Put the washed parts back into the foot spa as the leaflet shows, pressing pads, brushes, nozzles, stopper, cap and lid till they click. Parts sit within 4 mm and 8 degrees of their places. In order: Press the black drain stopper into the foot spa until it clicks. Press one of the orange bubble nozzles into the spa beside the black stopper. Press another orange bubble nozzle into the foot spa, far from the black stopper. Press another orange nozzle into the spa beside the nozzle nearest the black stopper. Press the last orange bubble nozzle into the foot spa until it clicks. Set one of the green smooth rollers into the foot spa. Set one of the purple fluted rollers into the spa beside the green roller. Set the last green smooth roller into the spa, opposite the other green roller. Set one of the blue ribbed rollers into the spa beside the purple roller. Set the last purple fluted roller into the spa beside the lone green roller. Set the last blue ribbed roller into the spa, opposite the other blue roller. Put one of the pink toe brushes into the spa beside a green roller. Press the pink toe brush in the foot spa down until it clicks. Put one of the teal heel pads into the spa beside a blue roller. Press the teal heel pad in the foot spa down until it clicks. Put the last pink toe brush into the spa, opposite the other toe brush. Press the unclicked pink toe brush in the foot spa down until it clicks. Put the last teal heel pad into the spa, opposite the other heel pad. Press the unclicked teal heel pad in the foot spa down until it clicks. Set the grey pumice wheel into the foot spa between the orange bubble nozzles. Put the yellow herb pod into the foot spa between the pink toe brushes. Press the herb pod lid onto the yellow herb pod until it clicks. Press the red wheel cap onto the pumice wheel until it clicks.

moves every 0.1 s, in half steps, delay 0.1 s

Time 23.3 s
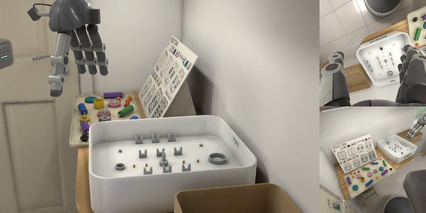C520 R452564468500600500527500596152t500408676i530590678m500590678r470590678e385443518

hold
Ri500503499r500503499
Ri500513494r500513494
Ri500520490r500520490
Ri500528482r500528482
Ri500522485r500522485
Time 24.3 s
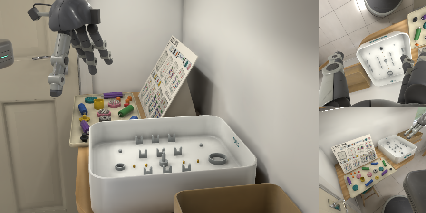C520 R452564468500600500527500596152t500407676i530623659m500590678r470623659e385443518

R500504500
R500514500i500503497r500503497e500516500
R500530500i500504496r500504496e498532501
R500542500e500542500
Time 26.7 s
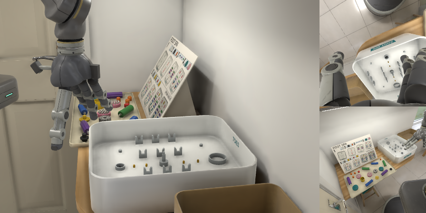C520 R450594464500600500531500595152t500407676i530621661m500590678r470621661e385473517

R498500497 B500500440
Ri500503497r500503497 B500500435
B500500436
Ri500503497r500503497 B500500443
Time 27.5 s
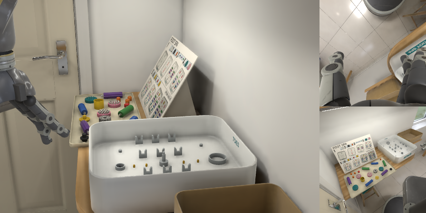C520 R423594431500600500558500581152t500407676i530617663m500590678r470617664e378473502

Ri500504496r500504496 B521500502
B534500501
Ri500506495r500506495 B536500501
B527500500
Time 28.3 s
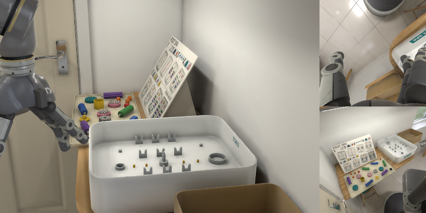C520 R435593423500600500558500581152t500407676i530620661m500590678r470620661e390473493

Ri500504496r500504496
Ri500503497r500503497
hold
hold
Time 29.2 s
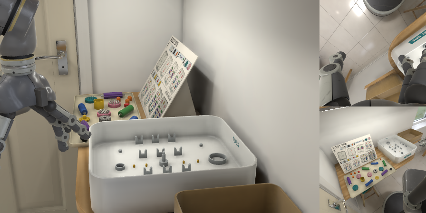C520 R435594425500600500558500581144t500415677i530624657m500582679r470624657e389472494

R497504545t500507499m500489499
R498506552502502499500t500507499m500489499
R499508556t500506500m500488500
R499508556t500507500m500487500
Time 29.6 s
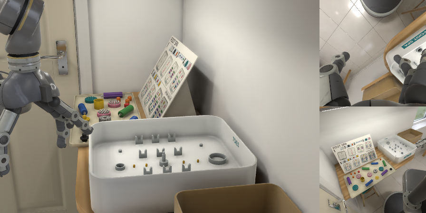C520 R435595435500600500559500581120t500425676i530624657m500568678r470624657e384470499

R500506558t500508500m500487500
R498506559t500509500m500487500
R497508557t500509500m500487500
R500508558502502499500t500509500m500488500
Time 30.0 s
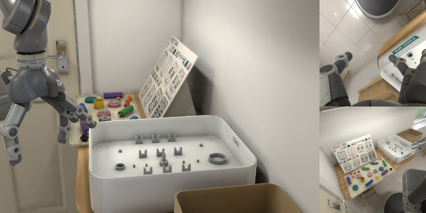C520 R435597448501600500559500581098t500432676i530624657m500554678r470624657e378468503

R500508558t500509500m500488500
R500508558t500510500m500488500
R500508558502500499500t500510500m500489500
R500508558t500510500m500495500
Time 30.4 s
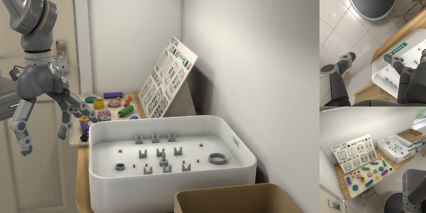C520 R435599461501600500560499580074t500442676i530624657m500539678r470624657e373467506

R499506556503500501500t500511500m500496500
R500506558t500512500
R500508558502502499500t500512500
R500508558503502498500t500512500
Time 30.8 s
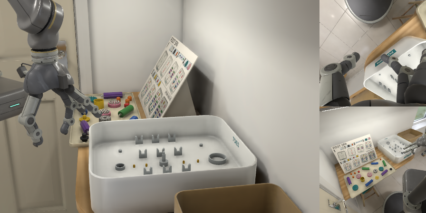C520 R434600474501600501560498580056t500454676i530624657m500533678r470624657e368466509

R499508556t500503499i500499501m500493499r500499501
R502508557t500513496i500495505m500477493r500495505
R502506557t500503499i500501500m500497499r500501500
R500508558502502499500t500515497i500496503m500486496r500496503
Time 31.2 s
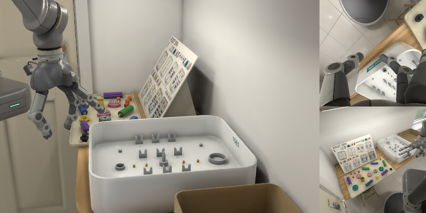C520 R435602488502600502561497579030t500466674i530622659m500520675r470622659e365466511

R502508557t500499502i500502498m500513504r500502498
R502508557i500503497m500511503r500503497
R503510558502500499500i500503497r500503497
R504510557i500505496r500505496
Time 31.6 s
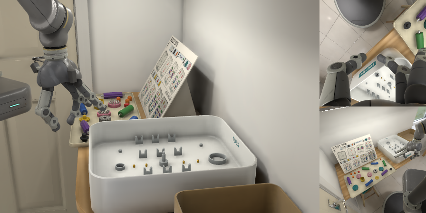C520 R435604500502600503562497579033t500469675i530620661m500526677r470620661e364466512

R503510555502502499500i500505496r500505496
R504512557i500505496r500505496
R506512556i500503497r500503497
R508512555503502501500
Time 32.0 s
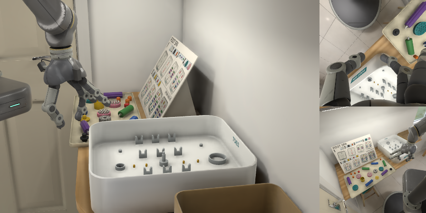C520 R436606513503600503562496578041t500467676i530624658m500531678r470624658e365466513

R508512555i500501499r500501499
R508514555502502499500i500503497r500503497
R508512552i500504496r500504496
R508510548502502499500
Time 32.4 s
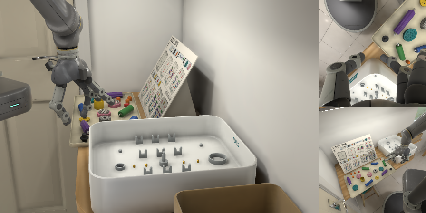C520 R437609525503600503564496577041t500467676i530622659m500531678r470622659e370466515

R506508542
R507506536i500504496r500504496
R507504532r500503497
R505504526
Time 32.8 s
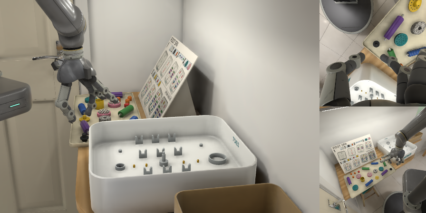C520 R439611535503600503564495576041t500467676i530622659m500531678r470622659e375467517

R504508517
R503512508502502499500
R501508502
R500502500500500500500
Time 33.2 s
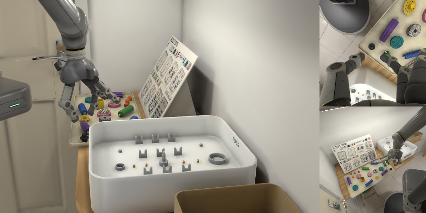C520 R440613539504600504565495576041t500467676i530622659m500531678r470621660e378467518

hold
Rr500503497
R499502498t500505500i500503497m500496500
R496512501m500495500
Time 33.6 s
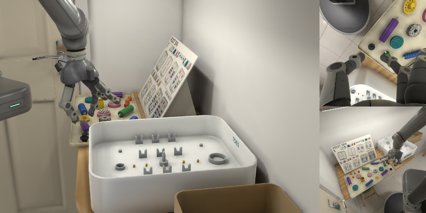C520 R440614539504600504565495576041t500467676i530622659m500531678r470621661e378468518

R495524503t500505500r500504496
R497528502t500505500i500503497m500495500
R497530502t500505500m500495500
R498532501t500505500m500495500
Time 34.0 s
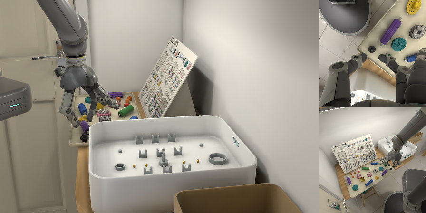C520 R439619539503600504565495576029t500473676i530621660m500525678r470620661e382468518

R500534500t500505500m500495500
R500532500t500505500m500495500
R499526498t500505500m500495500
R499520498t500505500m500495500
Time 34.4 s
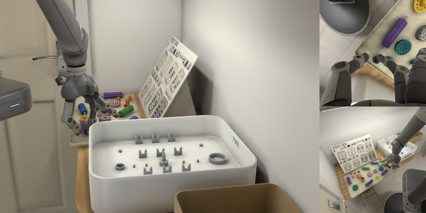C520 R439626539503600504565495576018t500478676i530621661m500520678r470620661e390471520

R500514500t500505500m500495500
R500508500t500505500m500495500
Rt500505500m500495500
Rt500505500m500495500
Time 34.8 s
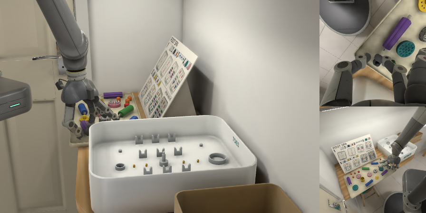C520 R439629539503600504565495576007t500484676i530621661m500514678r470620661e394472520

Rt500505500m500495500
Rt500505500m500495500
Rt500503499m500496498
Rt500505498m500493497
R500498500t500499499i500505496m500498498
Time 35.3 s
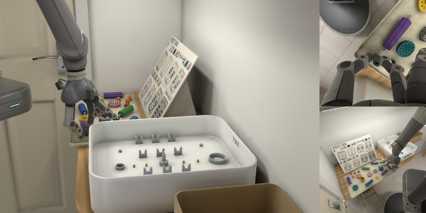C520 R439629539503600504565495576000t500489676i530621661m500509678r470620661e394472520

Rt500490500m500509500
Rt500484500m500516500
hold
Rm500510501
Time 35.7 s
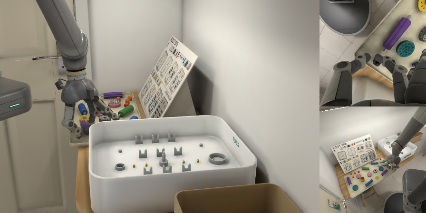C520 R439629539504600504565495576020t500477676i530625657m500521678r470620661e394472520

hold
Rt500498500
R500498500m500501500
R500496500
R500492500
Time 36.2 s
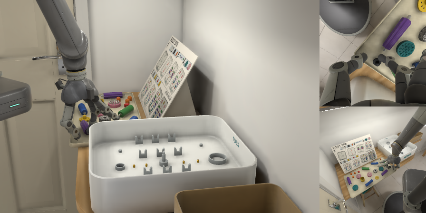C520 R439628539503600504565495576028t500473676i530625657m500525678r470620661e393472520

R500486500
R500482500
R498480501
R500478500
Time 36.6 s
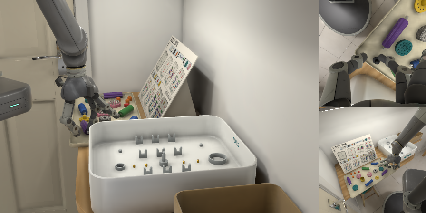C520 R439626539504600504565495576029t500473676i530625657m500525678r470620661e390471520

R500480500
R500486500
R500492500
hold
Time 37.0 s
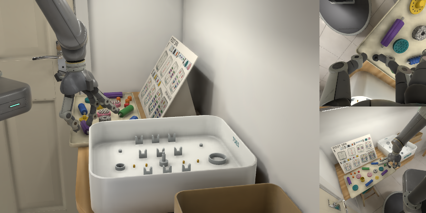C520 R439621539504600504565495576029t500473676i530625657m500525678r470620661e386469519

hold
hold
R517500496500492500500
R532500493500484500500
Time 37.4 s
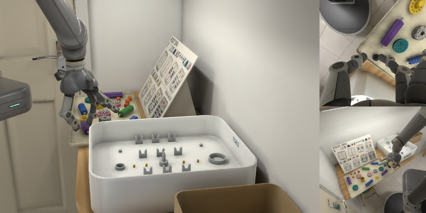C520 R440621539504600504563495578029t500473676i530625657m500525678r470620661e386470519

R534502494501484502500
R529500497500486500500e519506504
R515500497500492500500e509504506
R504500499
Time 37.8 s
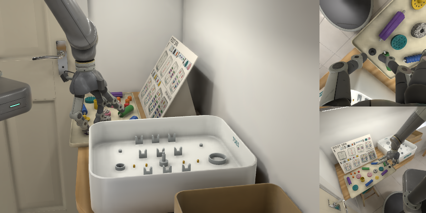C520 R446621538502600505555495584029t500473676i530625657m500525678r470620661e391471519

hold
hold
R502512499t500504500m500495500
R502526499t500505500
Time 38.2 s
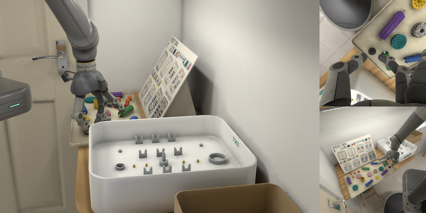C520 R447622538503600505555495584029t500473676i530625657m500525678r470620661e391471519

R502530499499500498500m500495500
R500524500t500505500m500495500
R497518499t500505500m500495500
R499512498t500505500m500495500
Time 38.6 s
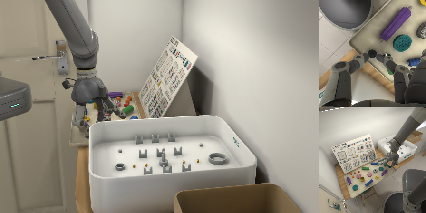C520 R447628538503600504555495584016t500479676i530625657m500518678r470620661e397473520

R500506500t500505500m500495500
Rt500505500m500495500
Rt500503499i500499501m500494498
Rt500509496i500495504m500484493r500502499
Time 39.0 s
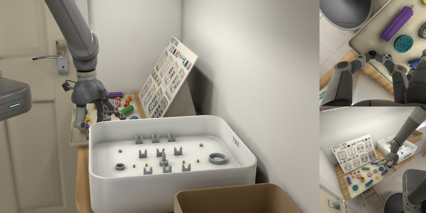C520 R447629538503600504555495584010t500482676i530625657m500515679r470620661e398474520

Rt500516492i500493506m500474486r500498502
Rt500518491i500493506m500472485r500494505
R500496500t500518492i500492506m500472486r500492506
R499478498i500492506r500492506
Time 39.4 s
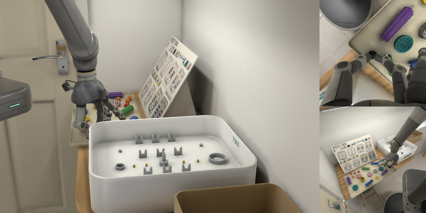C520 R447629538503600504555495584006t500484675i530618662m500514677r470617664e398474520

R501456494i500492506r500494504
R505428482500502500500i500492505r500494504
R511408466500506500500i500492505r500494504
R517402450501508502500i500492505r500494503
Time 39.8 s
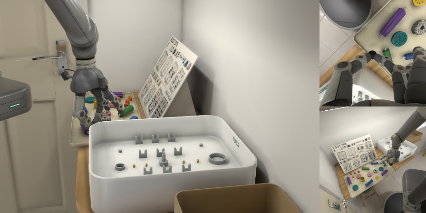C520 R448614534504600504556494583006t500484675i530607670m500514678r470608670e383469517

R523406437501510502500i500492504r500496502
R533428420498510501500
R542454405498510501500i500496502r500495502
R550486395501510502500i500495502r500495503
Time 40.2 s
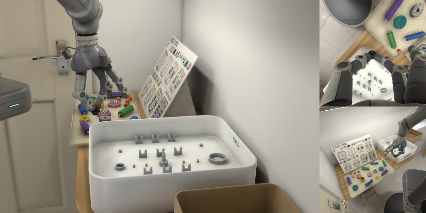C520 R455597517504600504562494578006t500484675i530599674m500514678r470603673e375467514

R553510392500510500500r500495503
R552524394498510501500r500495502
R548530396498510501500r500498501
R545534405499510498500
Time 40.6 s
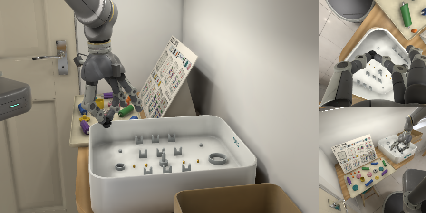C520 R465601496503600505567495574006t500484675i530595676m500514678r470597676e385469510

R540536419499508498500r500498500
R526538445497506499500r500498500
R513538470
R504522488
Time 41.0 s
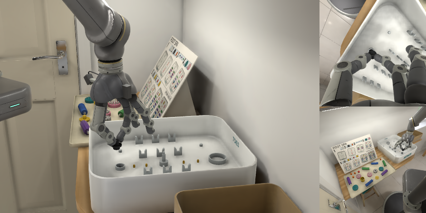C520 R472609481503600504571495570006t500484675i530595676m500514678r470595676e399475503

R501506497
hold
hold
hold
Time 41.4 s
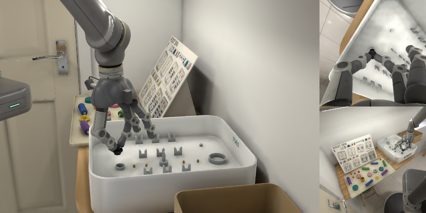C520 R473611480503600504571495570006t500484675i530595676m500514678r470595676e401476502

R503516498
R508532494501502497500e528512498
R508536494e528514498
R505528497e520512494
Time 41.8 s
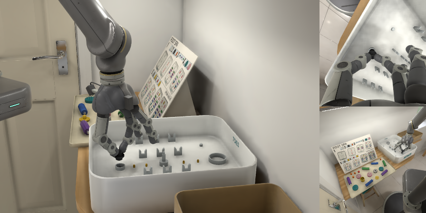C520 R474615479504600504572494570006t500484675i530595676m500514678r470595676e404477502

R502520499
R502516499
R498516501
R498516501
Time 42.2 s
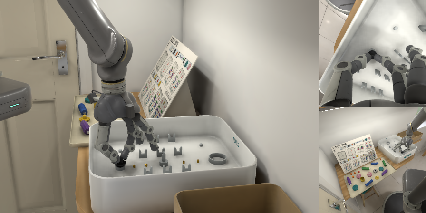C520 R474620479504600504572494570006t500484675i530595676m500514678r470595676e408479501

R500514500
R500516500
R500520500
R498524501
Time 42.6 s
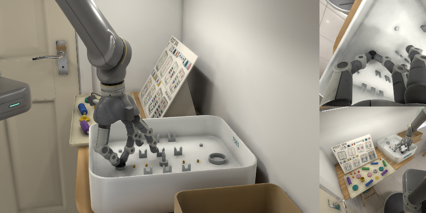C520 R474621479505600504572494569007t500484675i530595676m500514677r470595676e409480501

R498528501
R498532501
R498532501
hold
